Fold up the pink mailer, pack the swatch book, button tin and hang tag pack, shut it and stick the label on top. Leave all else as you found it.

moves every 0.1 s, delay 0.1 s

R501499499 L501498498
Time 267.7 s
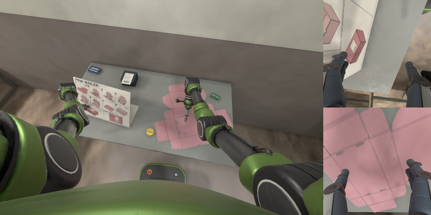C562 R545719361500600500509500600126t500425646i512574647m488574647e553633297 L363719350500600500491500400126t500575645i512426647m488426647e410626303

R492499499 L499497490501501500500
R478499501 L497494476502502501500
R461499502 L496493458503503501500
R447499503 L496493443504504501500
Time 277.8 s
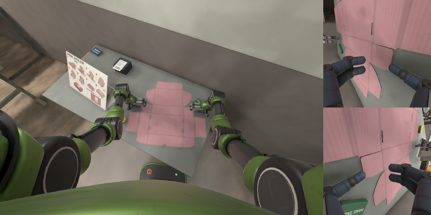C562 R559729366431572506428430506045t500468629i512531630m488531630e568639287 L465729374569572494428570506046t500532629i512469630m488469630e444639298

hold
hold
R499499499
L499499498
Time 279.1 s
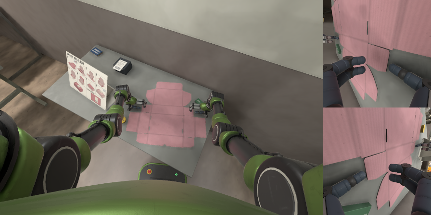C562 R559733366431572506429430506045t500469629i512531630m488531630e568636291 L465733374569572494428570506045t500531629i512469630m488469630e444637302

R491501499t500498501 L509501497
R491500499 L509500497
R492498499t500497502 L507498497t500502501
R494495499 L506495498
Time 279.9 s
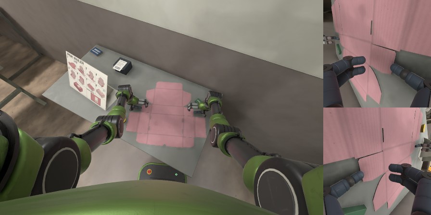C562 R556731366431572506428431506050t500464631i512531630m488531630e566638288 L468731374569573494428569506050t500536630i512469630m488469630e445638299

R488474498t500506499 L512473496t500494500
R484473498t500507499 L515473495t500493499
R480475499500500502500t500508499 L519476495500500498500t500492499
R477479499500500504500t500507499 L522479495499500496500t500493499
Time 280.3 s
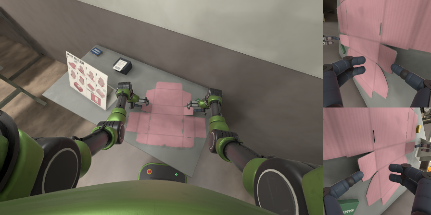C562 R554723367432573507427431506050t500464630i512531630m488531630e565641284 L470723374568573495427568506050t500536630i512469630m488469630e446641294

R474483499500500507500t500505500 L525483495499500493500
R472488499500500510500 L527488494499500490500t500498500
R470495499501500511500 L529495494499501489500t500500501
R470501499501500511500t500497502 L530501494499501489500t500503502
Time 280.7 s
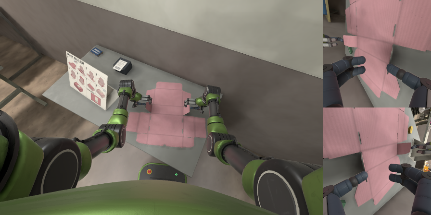C562 R546717367428569507431428506040t500474628i512531630m488531630e563642282 L477717373572569494431572506041t500527628i512469630m488469630e448643292

R477504498t500494503 L523504494499500492500t500506503
R486505498500499505500t500490504 Lt500509504
Rt500487505 Lt500512505
Rt500485505 Lt500515505
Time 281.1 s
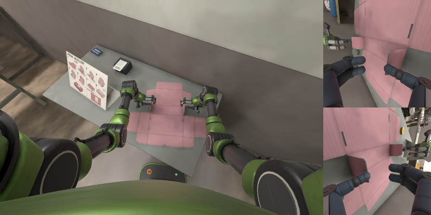C562 R539716368422562507438422505035t500478626i512531630m488531630e562642283 L485716373578562494438578506036t500522626i512469630m488469630e449642293

R498504497499500501500t500483506 L501504496499500499500t500517506
Rt500481506 Lt500519506
Rt500479506 Lt500520506
R493508497t500478506 L506508495t500521506
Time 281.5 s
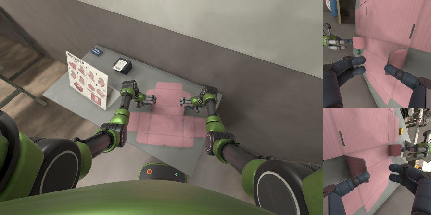C562 R538716369422562507438422505037t500477626i512531630m488531630e562642284 L485715373578562494438578506037t500524626i512469630m488469630e449642293

R483512497t500476506 L515513494t500523506
R472517498t500475506 L526517493t500524506
R464520500t500480504 L534521492t500526506
R463515504t500494500 L536516497t500507501
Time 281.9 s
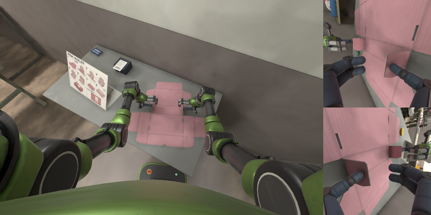C562 R533719368422562506438422506056t500457633i512531630m488531630e559641284 L490719372578562493438578505056t500542632i512469630m488469630e451642293

R466520501t500498499 L533520495t500502499
R473523499t500501499 L526523495t500499498
R482524499t500502498 L518524496t500497498
R489519499t500504498 L511520497t500496498
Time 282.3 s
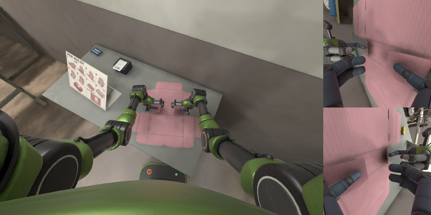C562 R523725368422562506438421505056t500458632i512531630m488531630e557640287 L500725370578562493439579505056t500542632i512469630m488469630e454640295

R495512500t500505498 Lt500495498
R497500497t500503500 L503499497t500497500
R499483494 L500483494t500499501
R502468486t500500501 L495467486
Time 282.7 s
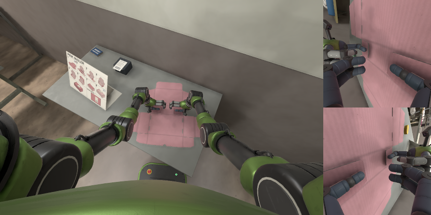C562 R521729369422562507438422505047t500466629i512531630m488531630e556638291 L502729371578562494438578506048t500534629i512469630m488469630e456639299

R507456474500500499500t500501501 L487455475500500501500
R498458466501503498500 L482453459500498500500t500499500
R479468467503508497500t500501500 L480456446500495496500t500498500
R475484465504509497500t500501499 L475472439498494492500
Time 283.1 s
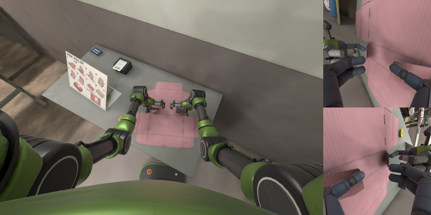C562 R521718362423563507437422506047t500466630i512531630m488531630e556645275 L499717363578563494438578505048t500534630i512469630m488469630e453646283

R493500457504505497500 L467495439496498489500
R518511449503500497500t500501500 L459515442495503490500
R537517444501498498500 L454526445496505494500
R546518443499497498500 L451528447499505501500
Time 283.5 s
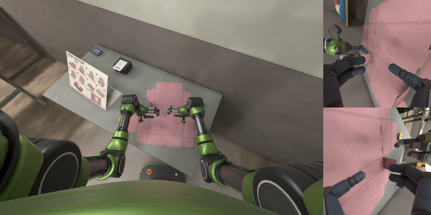C562 R519716350426566515434425507046t500468629i512531630m488531630e556650258 L490713345583555495445583501046t500532630i512469630m488469630e448651263

R549519443497498497500 L448528448501503508500
R549518443496498497500 L447527451503502514500
R549518443496498497500 L447526453504501517500
R548517444497497497500 L454524461504500516500
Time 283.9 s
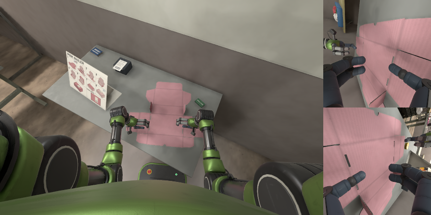C562 R534722332428568512432427507046t500468630i512531630m488531630e557652242 L473722328580559492441581503046t500532630i512469630m488469630e447652249

R547517446497497496500 L467521472503500513500
R540516454498497496500 L480519484
R529516467 L491518492501500505500
R517516480499498498500 L497515496
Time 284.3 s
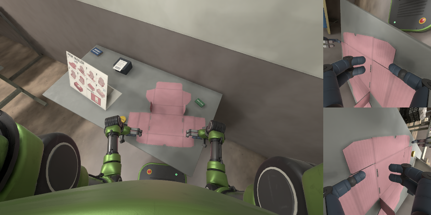C562 R550728315430571508430429507046t500468630i512531630m488531630e554651232 L460730319571570494430571506046t500532630i512469630m488469630e449651241

R508517490
R503514495
hold
Lt500503501
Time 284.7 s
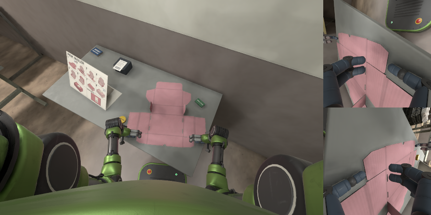C562 R554733309431572506428430506046t500468630i512531630m488531630e553651231 L459734317569572494428569506044t500530629i512469630m488469630e449651240

hold
Rt500497501 Lt500504501
Rt500496501
R498501499 Lt500505502
R495500499t500495501 L504500499t500506502
R491500499 L508500498
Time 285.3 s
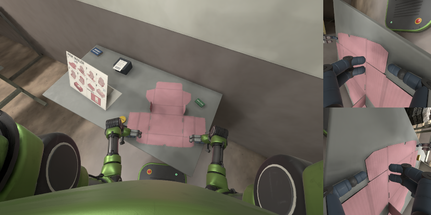C562 R554734309431572506428431506043t500470629i512531630m488531630e553651231 L459734318569572494428569506044t500530628i512469630m488469630e449651240

R489500500t500495502 L510500498t500506502
R490500500 L510500498
R492498500t500496502 L508498498
R494496500 L507496498
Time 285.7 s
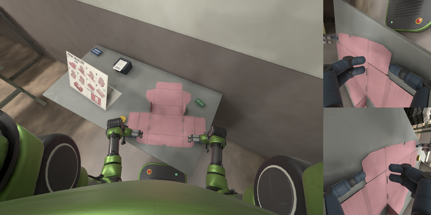C562 R552733310432573506428431506046t500468629i512531630m488531630e553651230 L461733317569573494428569506046t500532629i512469630m488469630e449651240

R494492500 L505492499t500504502
R494488500 L505488499
R493482500 L506482499t500499501
R492477500t500503500 L508477499t500496500
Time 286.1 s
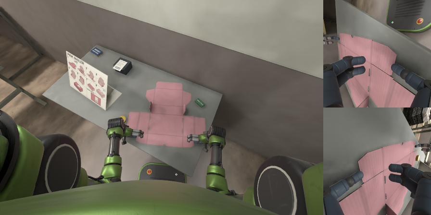C562 R550731309431573506428431506051t500463631i512531630m488531630e553651229 L463731317569573494428569506052t500538631i512469630m488469630e449651238

R489474500t500506499 L511474498t500494499
R485473501t500508499 L515473498t500492498
R481475501501500503500t500509499 L519475498500500497500t500490498
R478478502501500504500t500509499 L522478498500500496500t500491498
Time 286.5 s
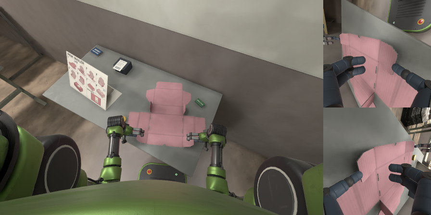C562 R548723310432573506427432506051t500463630i512531630m488531630e553650227 L465723317568573495427568506052t500538631i512469630m488469630e449650236

R475483502501500508500 L525483498499501493500t500493499
R473488503500500510500 L527487498499501490500t500496500
R470495503500500511500 L529494498499500488500t500499502
R470501504501500511500t500497502 L530500498499500489500t500502502
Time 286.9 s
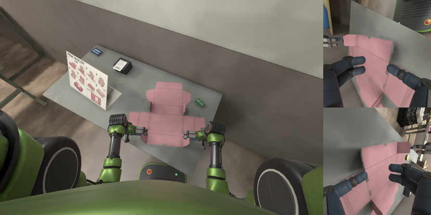C562 R541717311428569507431428506040t500473628i512531630m488531630e554650225 L472717317572569494431572506041t500527627i512469630m488469630e448650235

R477503503t500494503 L523503499499500492500t500505503
Rt500490505 Lt500509504
R494503501500500503500t500487506 L506504500t500512505
Rt500485506 Lt500515506
